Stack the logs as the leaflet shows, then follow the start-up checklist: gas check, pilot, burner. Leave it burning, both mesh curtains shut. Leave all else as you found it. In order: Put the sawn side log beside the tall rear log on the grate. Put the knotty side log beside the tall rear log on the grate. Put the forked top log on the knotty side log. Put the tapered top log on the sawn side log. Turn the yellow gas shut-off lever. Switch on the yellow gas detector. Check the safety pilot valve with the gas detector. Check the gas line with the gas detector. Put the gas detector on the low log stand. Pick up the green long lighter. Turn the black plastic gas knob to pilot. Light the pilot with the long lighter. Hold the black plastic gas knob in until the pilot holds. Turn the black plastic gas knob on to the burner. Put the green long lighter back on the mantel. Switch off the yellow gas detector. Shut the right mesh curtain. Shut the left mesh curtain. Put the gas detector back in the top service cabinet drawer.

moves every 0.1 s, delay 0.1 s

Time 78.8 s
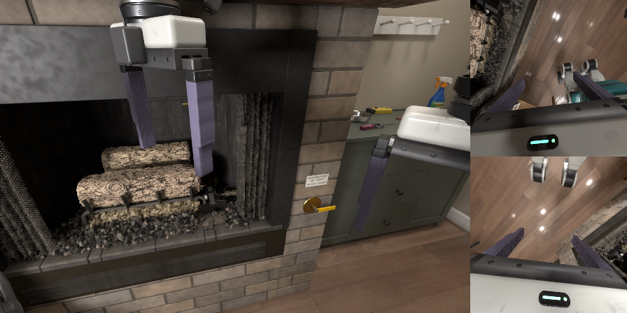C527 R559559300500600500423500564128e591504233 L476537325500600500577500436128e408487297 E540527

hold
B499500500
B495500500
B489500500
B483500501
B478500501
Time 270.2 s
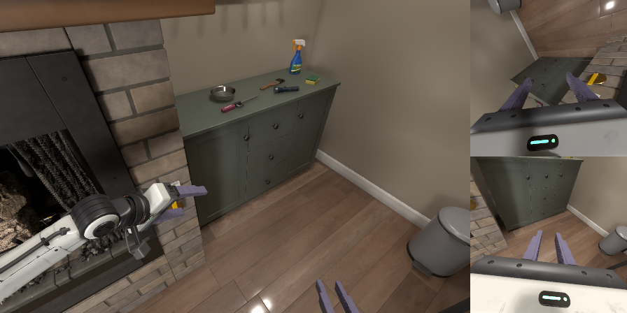C540 R557646303509550586599500490034e596598186 L469625350547563562431570481092e386590254 E506540

hold
hold
L508489500496498500527
L518477499493495501500
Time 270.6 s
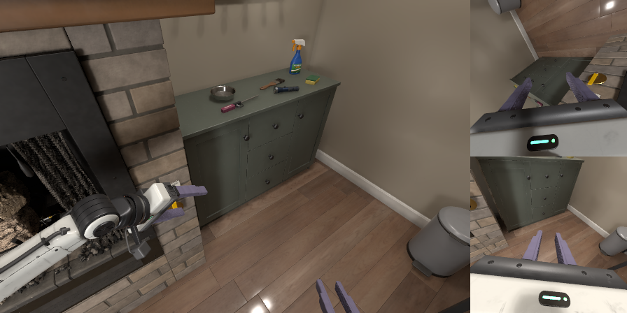C540 R557646303508550586600500491034e597598186 L470625350547564561431570480092e386590254 E506540

L525467498491494502500
L528462497489493503500
L528458496489494504500
L527457494491495506500
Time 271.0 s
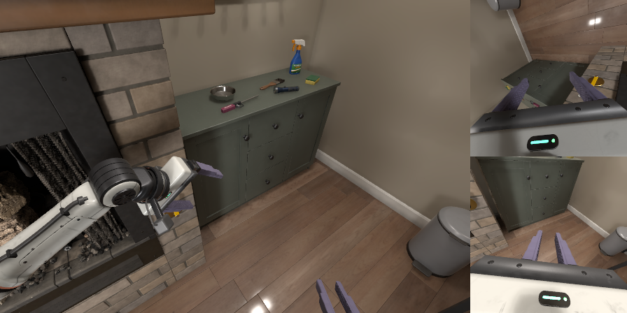C540 R557646302508550586600500491034e597598186 L481610349539573556432564464119e397591269 E506540

L525456493493495508500
L523455493494496509500
L520454492496498509500e537459543
L517453492498498510500e527444540
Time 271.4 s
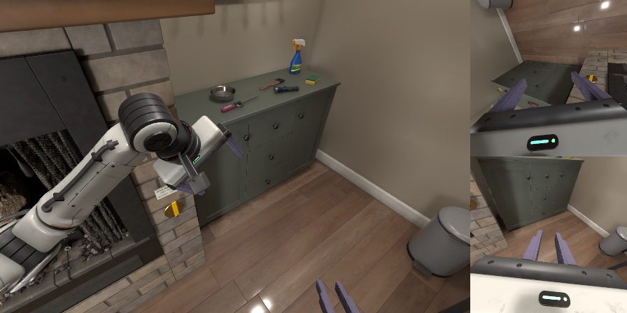C540 R557646302508550586600500491034e597598186 L492590346527583550428551454119e416582291 E506540

L514451493499499512500e522434535
L511449494501500512500e522428527
L508447496503500513500e519427518
Re499500500 L504446497505500513500e515426509
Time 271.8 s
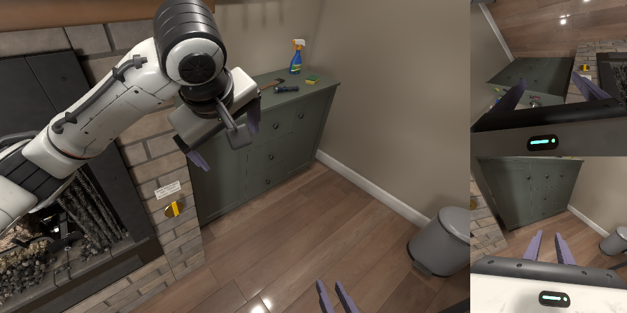C540 R557646302508550586600500491034e597598186 L497568343510586550420537452119e426555306 E506540

L500445500507501514500e511425500
L497445502508502514500e508428492
L494444504508502513500e508437487
L490444507509502513500e505445483
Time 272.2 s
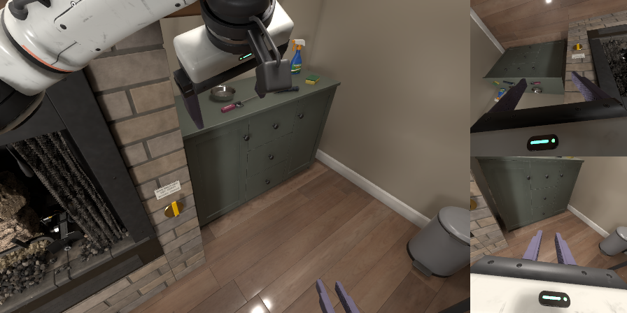C540 R557646303508550586600500491034e597598186 L497544343492580559413524457119e432522307 E506540

L487445509511502513500e500445477
L484446511512501513500e497447472
L481447514512501512500e494452470
L480448517512501511500e492458468
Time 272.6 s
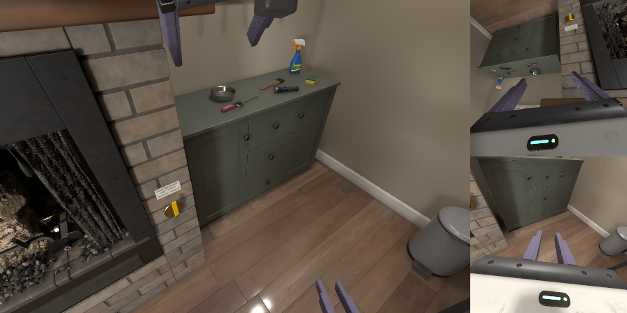C540 R557646303508550586600500491034e597598186 L490517349477565573408511462119e433493294 E506540

L478449519512501510500e492463467
L476451519511501510500e492470469
L475452521511501509500e491480477
L474456524510501507500e490491487
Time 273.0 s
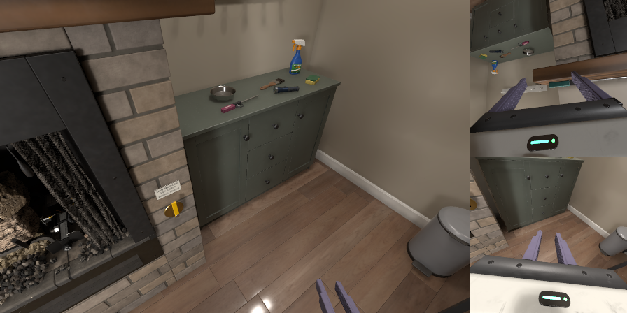C540 R557646303508550586600500491034e597598186 L479495357470548582407503464119e429480281 E506540

L472466529505500504500
L471476533498500501500
L473491535491500498500
L476502533487501496500
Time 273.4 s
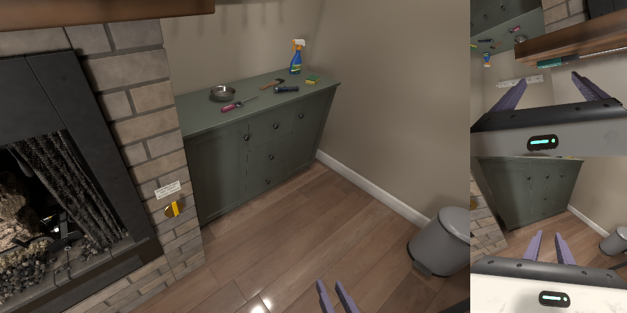C540 R557645303508550586600500491034e597598186 L468484369468547582407500464119e427480281 E506540

L482506527488501495500
L487504519492500496500
L494501509496500499500
L499500503499500500500
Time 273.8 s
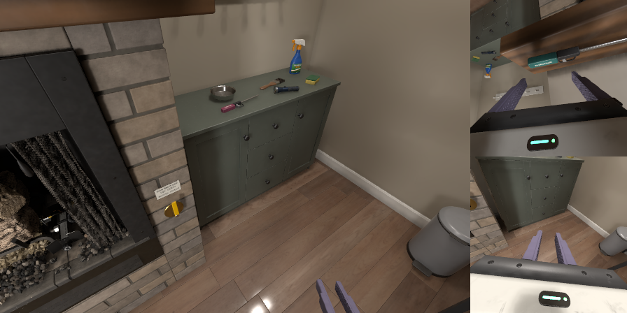C540 R557646302508550586600500491034e597598186 L461486379472562574406500465119e432484285 E506540

hold
hold
L498511500
L496521500
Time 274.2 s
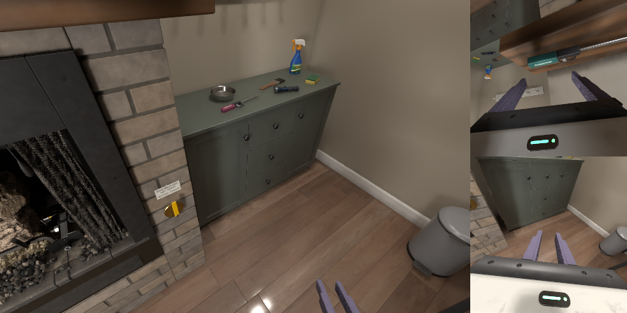C540 R557646303508550586600500491034e597598186 L461488380472562574406500465119e432484286 E506540

L496522501
L498518501e488503501
L500514500
L500511500
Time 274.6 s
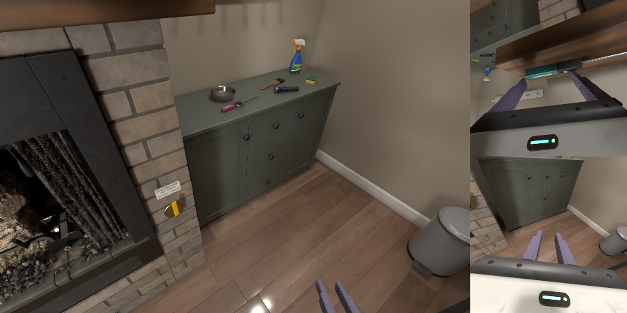C540 R557646302508550586600500491034e597598186 L460496380472561574406500465119e426486287 E506540

L499509501
L499506503
hold
hold
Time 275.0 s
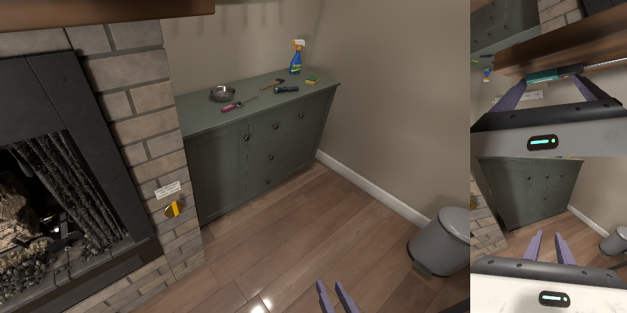C540 R557646303508550586600500491034e597598186 L459499380472561574406500465119e425487288 E506540

hold
L500503501500501499484
hold
hold
hold
